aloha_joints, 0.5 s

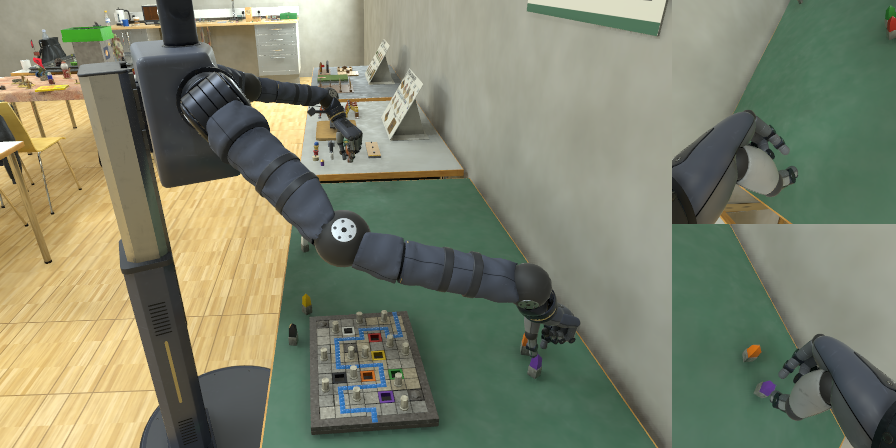R joints 32 48 -12 40 78 -54 -55, 558 -594 75, 0 -1 -100, 97 23 0, 9, tips 15 30 124, 15 64 126, 6 43 74, -10 41 66, -22 39 59. L joints 62 48 -69 46 116 -69 -85, 601 399 143, 0 0 -100, -37 93 0, 8, tips 15 -30 124, 15 -64 126, 6 -43 74, -10 -40 66, -21 -39 60. Torso joints 778. Base. Camera -73 -1124 732, 33 82 -46, 92 -39 -3
[1.074, 0.844, -1.203, 0.799, 2.016, -1.207, -1.479, 0.08, 0.015, -0.030, 0.124, 0.015, -0.064, 0.126, 0.006, -0.043, 0.074, -0.010, -0.040, 0.066, -0.021, -0.039, 0.060, 0.556, 0.844, -0.207, 0.697, 1.359, -0.946, -0.962, 0.09, 0.015, 0.030, 0.124, 0.015, 0.064, 0.126, 0.006, 0.043, 0.074, -0.010, 0.041, 0.066, -0.022, 0.039, 0.059, 0.778, 0.000, 0.000, 0.000]

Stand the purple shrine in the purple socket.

[1.073, 0.847, -1.203, 0.802, 2.016, -1.206, -1.477, 0.09, 0.015, -0.030, 0.124, 0.015, -0.063, 0.126, 0.006, -0.043, 0.074, -0.010, -0.040, 0.066, -0.021, -0.039, 0.060, 0.596, 0.793, -0.201, 0.573, 1.367, -0.912, -1.065, 0.09, 0.015, 0.030, 0.124, 0.015, 0.064, 0.126, 0.006, 0.043, 0.074, -0.010, 0.041, 0.066, -0.022, 0.039, 0.059, 0.778, 0.000, 0.000, 0.000]
